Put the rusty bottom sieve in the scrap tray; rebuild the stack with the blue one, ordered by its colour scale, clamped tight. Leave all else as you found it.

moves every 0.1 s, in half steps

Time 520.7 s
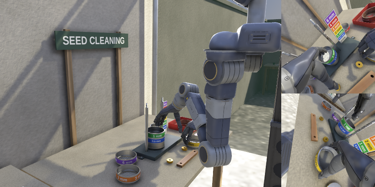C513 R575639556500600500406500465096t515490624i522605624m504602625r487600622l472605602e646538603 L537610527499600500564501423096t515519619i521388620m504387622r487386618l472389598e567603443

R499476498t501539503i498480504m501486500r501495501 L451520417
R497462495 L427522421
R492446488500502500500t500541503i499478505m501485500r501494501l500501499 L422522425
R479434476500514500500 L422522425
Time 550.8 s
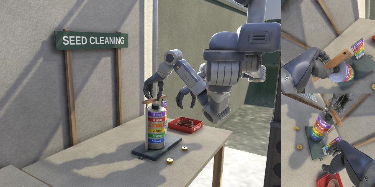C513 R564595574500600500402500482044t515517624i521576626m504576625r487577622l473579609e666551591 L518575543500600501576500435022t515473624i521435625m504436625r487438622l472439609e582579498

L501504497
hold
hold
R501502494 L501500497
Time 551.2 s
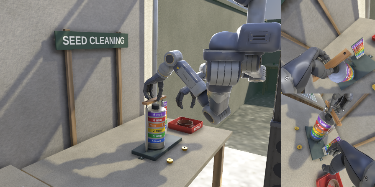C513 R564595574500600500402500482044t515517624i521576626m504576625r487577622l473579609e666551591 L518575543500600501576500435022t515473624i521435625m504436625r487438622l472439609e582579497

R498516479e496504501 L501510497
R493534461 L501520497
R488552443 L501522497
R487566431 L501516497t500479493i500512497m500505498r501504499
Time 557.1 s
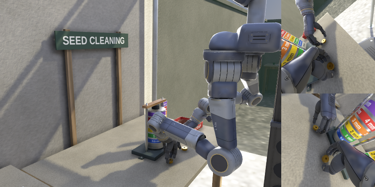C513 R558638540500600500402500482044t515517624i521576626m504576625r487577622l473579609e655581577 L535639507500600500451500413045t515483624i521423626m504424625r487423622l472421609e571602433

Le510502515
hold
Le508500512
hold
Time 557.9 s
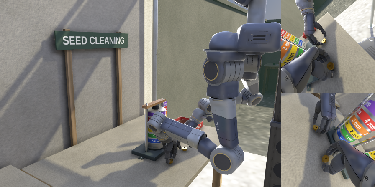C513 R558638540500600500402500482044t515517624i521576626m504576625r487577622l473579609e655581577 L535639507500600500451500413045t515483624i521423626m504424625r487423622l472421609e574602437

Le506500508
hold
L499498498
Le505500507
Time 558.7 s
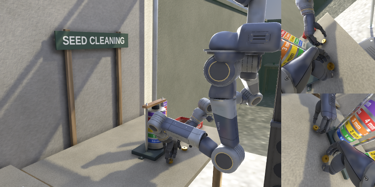C513 R558638540500600500402500482044t515517624i521576626m504576625r487577622l473579609e655581577 L535639507500600500451500413045t515483624i521423626m504424625r487423622l472421609e576602439

hold
Le506500508
hold
Rt500504500i500495500m500496500r500495500l500496500 L499502498t500496500i500505500m500504500r500505500l501505500
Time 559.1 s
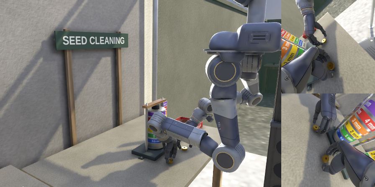C513 R558638540500600500402500482043t515517624i521576626m504576625r487577622l473579609e655581577 L535639507500600500451500413044t515483624i521423626m504424625r487423622l472421609e577602440

R502510499t500505500m500495500r500494500l500495500 L502510499t500495500i500506500m500505500r500506500l501506500
R502518499i500494500m500495500r500494500l500495500 L502518499t500495500i500506500m500505500r500506500e509500506
R499514498t500504500i500494500m500495500r500494500l500495500 L502512499t500495500i500506500m500505500r500506500l500505500
Rt500503500i500494500m500495500r500494500l500495500 Lt500496500i500506500m500505500r500506500l500505500
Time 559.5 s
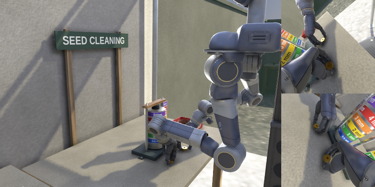C513 R558641540500600499402500482031t515523624i521568626m504569625r487569622l472572609e654581576 L535641507500600500451500413031t515477625i521431626m504430625r487432622l473428609e578602441

Rt500503500i500494500m500495500r500494500l500495500 L502500499t500496500i500506500m500505500r500506500l500505500
R502498499t500503500i500494500m500495500r500494500l500495500 Lt500495500i500506500m500505500r500506500l500505500
Rt500504500i500494500m500495500r500494500l500495500 Lt500495500i500506500m500505500r500506500l500505500
Rt500499500i500499500m500495500r500494500l500495500 Lt500500499i500502500m500505500r500506500l500505500
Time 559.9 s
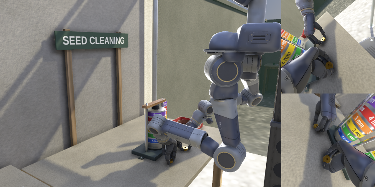C513 R558641540500600500402500482024t515524624i521563626m504563626r487561622l472566609e654581576 L535641507500600500451500413023t515474625i522437626m504436626r487439622l473435609e578602441

Rm500494500r500494500l500495500 Lt500495499i499504499m500501500l500506500
R502500499t500505499i500495498m500499499l500493500 Lt501488497i499506498m500501499
Rt501513498i500492498m500499499 Lt502481495i499509497m500502498
Rm500500499 Lt502481495i500510497m501504498
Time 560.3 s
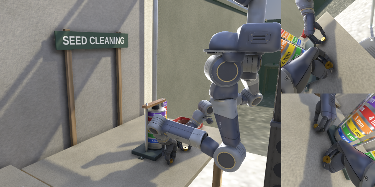C513 R558641540500600500402500482022t515524624i521562625m504562625r487556622l472559609e655581576 L535641507500600500451500413021t515473624i521437626m504435625r487442622l472440609e578602441

Rt501513497i500493498m500498499 Li499511496m501506498r500501500l500501500
Rt501513497i499492498m500497499 Li499512496
R501496497t501514496i499490497m500495498r500498500l500499500 L501496497t501483495l500501500
R501492497t501514497 L501492497
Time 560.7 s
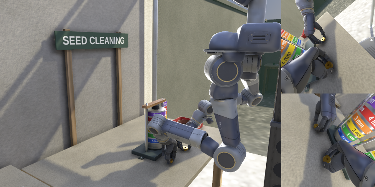C513 R558641540500600500402500482021t515526624i521562626m503563626r487555622l472558609e655581576 L535641507500600500451500413021t515472624i521437626m504435625r487443622l472441609e578602441

R499486498 L500484500
R500476500i500489497 L500476500
R500460500t501515496m501495498 L500458500
R499444498 L498436501
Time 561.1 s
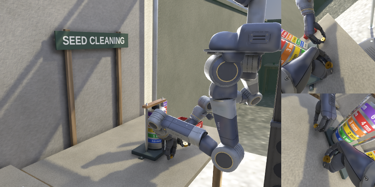C513 R557634540500600500402500482021t515526624i522562626m504563625r487554622l472557609e654580577 L534634507500600500451500413021t515472624i521437626m504435625r487443622l472441609e576602441

R494422502t501516496m501494498 L493414505
R491406504t501518495i499488496e479500512 L488398508
R486400505 L488392511
R485400506 L486390512
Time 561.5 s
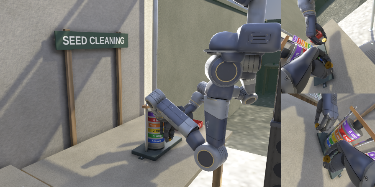C513 R555614541500600499402500482021t515526624i522561626m504563626r487554622l472557609e650580580 L532612510500600500451500413021t515472624i521437626m504435625r487443622l472441609e562603442

R483400507t502518495 L486390512e386480514
R484398508 L486392512e386470517
R484398508 L487402509502490499500e398464514
R484400508 L490412510502480499500e410462506
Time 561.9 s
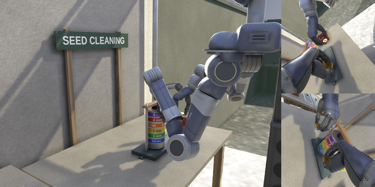C513 R552595543500600500402500482020t515526624i522561626m504563626r487554622l472557609e636577587 L529592512500600500453500412021t515472624i521437626m504435626r487443622l472441609e538597446

R481400508 L491424508500470500500e420458499
R476402511 L488432508500464500500e426454495
R461418524 L482438512502460499500e428450493
R443440537 L474446518502460499500e431444494
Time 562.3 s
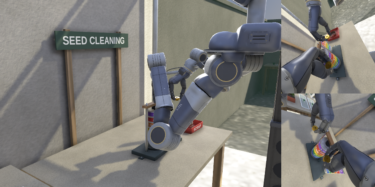C513 R544573548500600500402500482020t515526624i522561626m504563626r487554622l472557609e620565596 L525575515500600500480500402021t515472624i521437626m504435625r487443622l472441609e521587445

R432468546 L463460528500462500500e436442491
R432492546 L453476534500460500500e449448489
R445504537 L447492536500460500500e470466499
R463504528 L449500535500464500500e485482510
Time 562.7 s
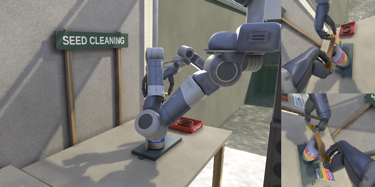C513 R530572557500600499402500482020t515526624i522561626m504563626r487554622l472557609e613560598 L514571523500600499509499400021t515472624i521437626m504435626r487443622l472441609e510576444

R483502514 L455504533502476499500e492490513
Rt503518495 L462504526501488502500
R502498499 L479500515501496502500
hold
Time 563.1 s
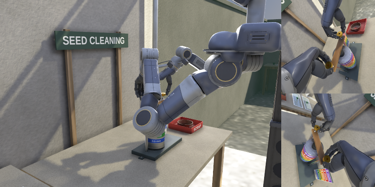C513 R529572558500600500402500482020t516526624i522562626m504563626r487554622l472557609e612560598 L508572528500600500518500402021t515472624i521437626m504435626r487443622l472441609e508574446

hold
hold
hold
R498504497 L503506498
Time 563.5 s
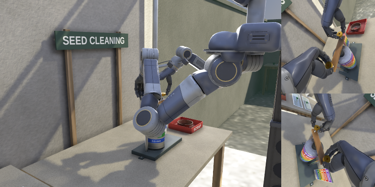C513 R529572558500600500402500482020t516526624i522562626m504563626r487554622l472557609e613560598 L508572527500600500518500402021t515472624i521437626m504435626r487443622l472441609e508574446

R495508496 L506510498
R498506497 L503508498
R501504497 L502504499
R502504499 L502504499
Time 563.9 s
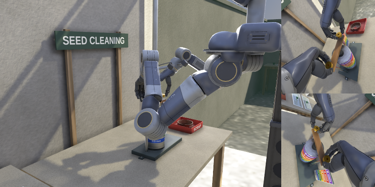C513 R528574558500600500402500482020t516526624i522562626m504563626r487554622l472557609e612561597 L508574527500600500518500402021t515472624i521437626m504435626r487443622l472441609e509575446

R502504499i498487495 L503504498
hold
Lm500507497
hold
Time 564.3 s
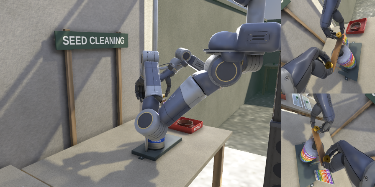C513 R528574558500600500402500482020t516526624i521562626m504562626r487554622l472557609e612561597 L508574527500600500518500402021t515472624i521437626m504436625r487443622l472441609e510576445

hold
hold
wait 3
R502500499 L504500499
R502502499 L504502499
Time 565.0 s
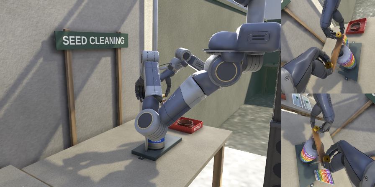C513 R528574558500600500402500482020t516526624i521562626m504562626r487554622l472557609e612561597 L508575527500600500518500402020t515472624i521437626m504436625r487443622l472441609e510576445

R502504499 L502504499
R502504499500508500500 L502504499500506500500
R503502501502542499500 L503502498500540500500
R501500502502578499500 L502500496500578500500
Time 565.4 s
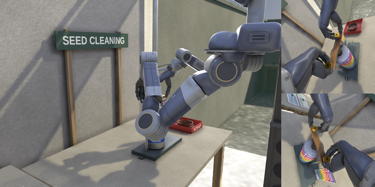C513 R528575558500600499401500488020t516526624i521562626m504562626r487554622l472557609e611562597 L508575527500600500512500401020t515472624i521438626m504436625r487443622l472441609e510576445

R502500503500594500500 L501500497500596500500
R502500503500598500500e428484483 L501500497500598500500
R502500503500600500500e418452490 L501500497500600500500e470454530
R504500502502600499500e418418497 L502500499500600500500e456428525
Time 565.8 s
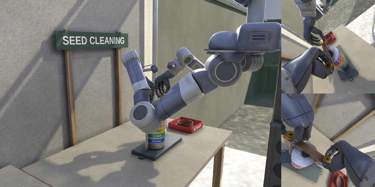C513 R528575558500600499416500554020t516526624i521562626m504562626r487554622l472557609e597557594 L508575527500600500445500416020t516472624i521438626m504436625r487443622l472441609e504568449

R504502502502596499500t500518495i499487496e423386497 L502500499500596500500t500484496i500510497e450404519
R504502502500592500500e432356493 L500500500502592499500e456394525
R507500503500594500500e439348478 L500500500502592499500e468390541
R508500504500594500500t501515496i500489497m500495498e447370461 L501500502501592502500t499485496i499508497m500505498e481390554
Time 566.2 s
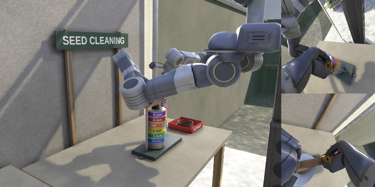C513 R528575558500600501481499598020t516526624i521562626m504562625r487554622l472557609e582528592 L508576526501600500402500481020t516472624i522439626m504436625r487443622l472441609e495546455

R507500500498564501500t500506499i500495499m500498500e468418466 L502500503501562502500t499494498i500503499m500502499e493420543
R505500497497522499500t499500500i500501500m500501500e489456483 L502500503500520500500t500501500i500499500m500499500e497460514
R503500493497466499500t500499500i499502500m500502500r500502500l500502500e518442502 L505500504500466500500t500502500i500499500m500498500r500498500l500498500e492486467
R503502493497416499500t500498500i499503500m500503500r500504500l500504500e553434524 L507500503501418502500t499504500i500498500m500497500r500496500l500496500
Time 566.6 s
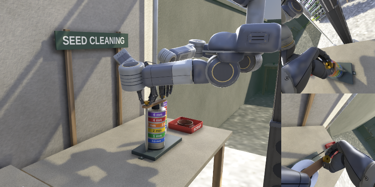C513 R528575559500600501506499600023t516525625i521563626m504563626r487554622l472557609e579512588 L507576527500600499400500505023t517473624i522436626m504435625r487443622l472441609e494535457

R505500494499392498500t500496500i500503500m500504500r500505500l500505500 L506498498501394502500t499504500i500497500m500496500r500495500l500495500
R507500495500388500500t499492500i500511499m500509500r500514500l500511500 L504498499503388501500t499507500i499491499m500493500r500489500l500488500
R505500497498390501500t499496500i500510499r500516500l498515500 L504498502502390499500t499505500r500488500l500488500
R503498498498392501500t500499500i500507499r500512500l500511500 L504498502502392499500t499502500i499494500r500489500l500490500
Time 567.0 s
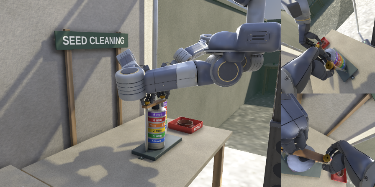C513 R529576558501600500434500575036t515519625i521571626m504570626r487565622l472566609e598508598 L508576527499600500425499433035t516479624i522430625m503429625r487434622l472432609e494538435

R502498499498400501500t500502500i500501500r500506500l501507500e604522538 L504498499502400499500l500495500e508476434
R502498499498410501500i500498500 L504498499502412499500t500499500
R502498499498416501500 L503498501500418500500i500501500
R500498500499420503500e549532512 L501498502500420500500e498436497
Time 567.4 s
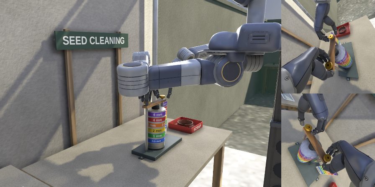C513 R529576557501600501400501505038t515520625i521574625m504573626r487574622l473576609e617513604 L508576527500600499495499400038t515480624i521426626m503427625r487426622l472424609e495531425

R500496500498424504500 L501498502500424500500
R501496502498426501500 L503500501500424500500e495452532
R503498501500422500500 L503500501500420500500
R502498499501416502500e469626497 L501498502502416499500
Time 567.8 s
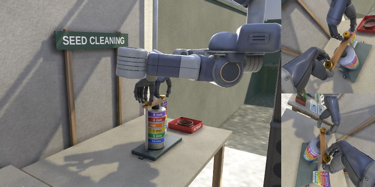C513 R529575558501600500413500450038t515520625i521574625m504573626r487574622l473576609e620524606 L508576527500600499550499413038t515480624i521427626m503427625r487426622l472424609e494520430

R502500499501408502500 L500498500502410499500
R506504501500398500500 L500498500500398500500e498480610
R503500501500390500500t500506500i500495500m500494500r500494499l500496500 L500498500500390500500t500495500i500506500m501504500r500506500l500505500
R502498499500388500500 L500498500498388501500e517476621
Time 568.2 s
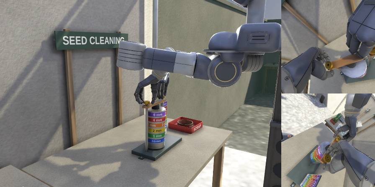C513 R529575558500600499470499405036t515521625i521573625m504572626r487573622l473575609e607539603 L508575528500600501595500469036t515479624i521428626m504428625r487427622l472425609e493517452

R502498499501410502500t500506500i500495500m500494500r500494500l500496500 L501500497498408501500t500495500i500506500m500504500r500506500l500505500e526462598
R501498497501452502500t500505500i500495500m500494500r500495500l500496500 L503498498498452501500t500496500i500506500m500504500r500506499l500505500
Rt500505500i500495500m500494500r500495500l500495500 L505498497t500496500i500506500m500504500r500506500l500505500
Rt499500500i500495500m500498499r500495500l500495500 Lt500496500i500501500m500504500r500506500l500505500
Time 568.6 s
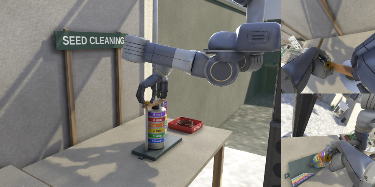C513 R529575558500600499511499401024t516527625i521566626m504565626r487565621l472569609e596538599 L508575528499600500599501511025t515473624i521434626m504432625r487436622l472432609e497512464

Rr500495500l500494500 Lt500496500m500499500r500505500l500506500
Rt500509498i500497499m500497499r500495500l500493500 Lt500499500i500504499m500501500
R503498501500506500500t501516496i500495498m500495499 L503500498500504500500t500494498i499508498m500503499
R502500499502542499500t501521494i500492497m500493498 L503500498500540500500t501488496i499512497m500506498e492488460
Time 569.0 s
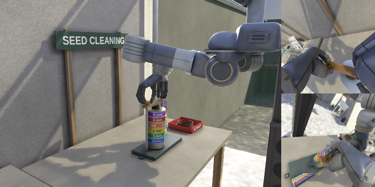C513 R529575558500600499511499401023t515527625i521565626m504565626r487560622l472562610e596538599 L508575528500600500599501510024t515471625i522434626m504432626r487440622l472438609e497512464

R502500496502584499500t501513496i500494498m500494498 L503500498501584497500t501484495i499513496m500506498
R502498496501608502500t501513496i500493498e591506527 L504500495499608498500e486496386
R501498497501610502500t501514496i499492498m501493497 L504500495500612500500r500501500l501501500
R501498497500602500500t501516495m501492497e571478515 L504498495503604501500e500518386
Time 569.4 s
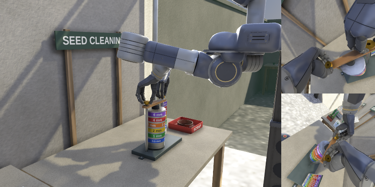C513 R529575558500600501442501418021t515529624i521565625m504566626r487558621l472561609e613539604 L508575528500600499582499443020t516470624i521436626m504433625r487441622l472439609e494511443

R499498498498592501500t502516495i499491497 L502498496502594499500e508506405
R500498500501586502500 L502500496500586500500e510504426
R500498500500580500500t501515496i500492498e507464503 L501500497502580499500
R500500500500576500500t500511497i500493498m500493497e487502499 L499498498502576499500
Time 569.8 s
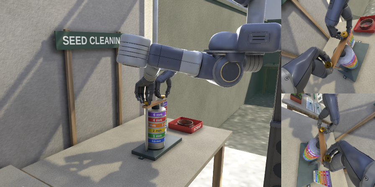C513 R529575557500600501407500463020t516530624i521565625m504566626r487558621l472561609e621531606 L508575527500600499537499407020t516470624i521436626m504433625r487441622l473439609e496513427

R500498500500576500500t500512497e472514497 L500498500502576499500
R501498502500576500500t501513497i499492498 L500498500502576499500e493554497
R501498502500578500500t501514496m501492497 L500498500502576499500t499484495
R501500502500584500500 L500498500503582501500e489558530
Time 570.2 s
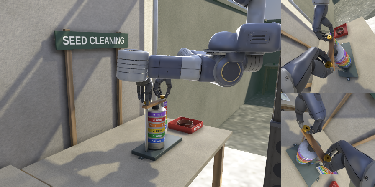C513 R529575557500600500403500525021t516529624i521565625m504566626r487558621l472561609e612530605 L508575527500600499475499403020t517470624i521437625m504434625r487441622l473439609e495524425

R501500502500594500500t500512497 L500498500501594502500
R501500502500604500500t500510497i499493498m500493498e391484461 L501498502500604500500e487540581
R502500503499610498500e393448449 L501498502500610500500
R504500502501612497500t501512497e402414438 L502498503500612500500t497484495e498504610
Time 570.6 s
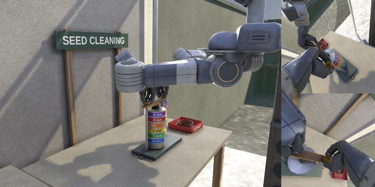C513 R528576557500600499447501585021t516529624i521564625m504565626r487558621l472561609e591524597 L508575526500600500416500446020t517470624i521437625m504434625r487441622l473439609e493532440

R507500503502612499500t501514496i500492498e417408431 L502498503500612500500
R507500503501594502500t500509498i500495499m500496499e440426437 L503498505500594500500t498490497i500506498m500503499
R506498501500548500500t500501500i500499500m500499500e474454465 L505498504498550501500t500498500i500501500m500501500
R506498501500494500500t500498500i499501500m500501500r500501500l500501500e507470496 L508498504498496501500t500501500i500499500m500499500r500499500l500499500
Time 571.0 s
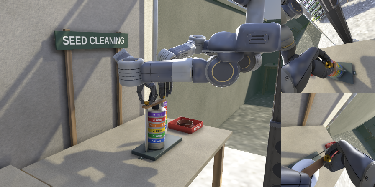C513 R528575558500600501507499600022t516528624i521565625m504566626r487558621l472560609e578508585 L507575526501600501400500506021t517471624i522436626m504434625r487441622l473439609e493530458

R507500500498440501500t500497500i499502500m500502500r500503500l500503500e539474522 L508498504498440501500t500502500i500498500m500497500r500497500l500497500
R506500498498404501500t499497500i500504500m500504500r500505500l500505500 L506500501498404501500t499503500i500496500m500496500r500495500l500495500
R503498498500388500500t499495500i500506500m500507500r500509500l500509500e588488554 L504500499500390500500t499505500i499493500m500493500r500491500l500491500e497506396
R503498498500388500500t499495500i500507500r500513500l500511500 L504498499500390500500t499506500i499492500m500495500r500487500l500489500
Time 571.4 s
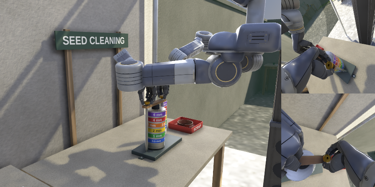C513 R528576558500600500449500586030t516524625i521569626m504570626r487564621l472566610e590504593 L508576527500600500414500449031t517476625i521431626m504430625r487436622l473434609e492532441

R503498498500394500500i500504500m500504499r500510500l500510500 L504498499500396500500t498505499i500495499r500490500l500490500e509478417
R503498498498402501500e602558554 L503498501500402500500t499502500i500498500e509454431
R502498499499412503500 L503498501502414499500e513432448
R503498501499422503500 L504498502503424501500
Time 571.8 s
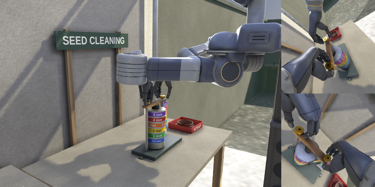C513 R529576557501600500407501538038t515521625i521574626m504573625r487574621l472575610e611511603 L508575527500600499463499407039t515481624i521426625m504427625r487426622l473424609e495522426

R503496501498428501500 L503500501500428500500t500499500e510434490
R502498499498428501500 L502500499500428500500e504468502
R502498499499428503500 L502500499500428500500e496504515
R503498501499428503500e516562509 L501498502502428499500e489532527
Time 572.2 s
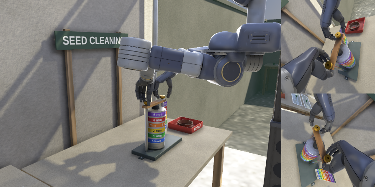C513 R529575557500600500403500477038t515520625i521574626m504574625r487574621l472576610e621517605 L508576527500600499522499403038t515480624i521426626m504427625r487426622l473424609e496515426

R501498502501422502500e493598505 L499498503500420500500e483538546
R503500501501414502500e468618495 L499498503500414500500
R504500499500406500500 L499498503500408500500
R504500499502398499500 L500500500500398500500
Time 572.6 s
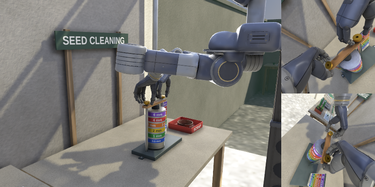C513 R529575558500600499428500431038t515520625i521574626m504574625r487574621l472576610e616537605 L508575528501600500569499428038t515480624i521426626m504427625r487426622l473424609e493518439

R502500499503392501500t500506500i500494500m500495500r500495500l500496500 L500498500498390501500t500495500i500506500m500505500r500505500l500504500e505490625
R502500499501388502500 L499500498498388501500e518480626
R500498500500404500500t500506500i500494500m500495500r500495500l500496500 L501498497498404501500t500495500i500506500m500505500r500505500l500504500e525460597
R502498499500448500500t500505500i500494500m500495500r500495500l500495500 L502498496498448501500t500496500i500507500m500505500r500505500l500504500
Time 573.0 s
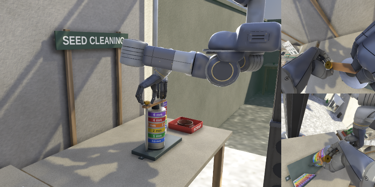C513 R529575558500600499506499400027t515526625i521568626m504569625r487569621l472572610e597538600 L508576528500600500600500505028t515475624i521432626m504431625r487431622l473428609e496513463

R503498498t500502500i500494500m500495500r500495500l500495500 L503498498498484501500t500496500i500506500m500505500r500505500l500505500
Rt499500500i500499500m500495500r500495500l500494500 Lt499496500i500502500m501500500r500505500l500505500
Rt500503499i500497499m500499500r500494500l500493500 Lt499496500m500499500r500505500l500505500
Rt501511497i500494498m500499499 Lt500496499i500507498m500503499r500506500l500507500
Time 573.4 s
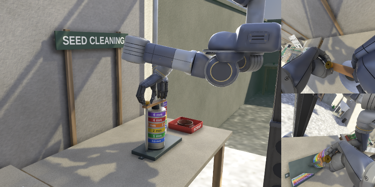C513 R529575558500600500512500401025t515525625i521565626m504565626r487563622l472565610e596537599 L508575528499600500599501513024t515472625i521434626m504432626r487437622l472434609e497512465

R502498499500502500500t501516496i500492498m501498499 L503500498499502498500t501491497i499511497m500506498
R502500499500532500500 L502500496500534500500t501485495i499514496m500508497e493492468
R502498496501572502500m500497499r500499500 L503500498502574499500
R502498496501596502500t501512497i499492498e583506526 L505498497500594500500t501485495m500506498l500501500e485492404
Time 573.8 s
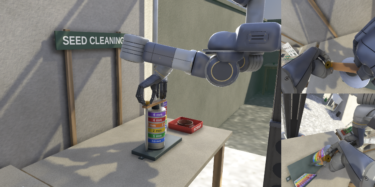C513 R530575558500600500487500401021t515529624i522564626m504566626r487560622l472562610e602539602 L508576528500600500599500487020t516470624i521436626m503434625r487442622l472439609e495511458

R499498496500600500500m500495498 L505498497500600500500
R499498498500598500500e570482518 L504498495500600500500e496508387
R499500498500596500500 L502498496502598499500t500486496
R500498500500590500500t501512497i499492498 L503498498502590499500e508512412
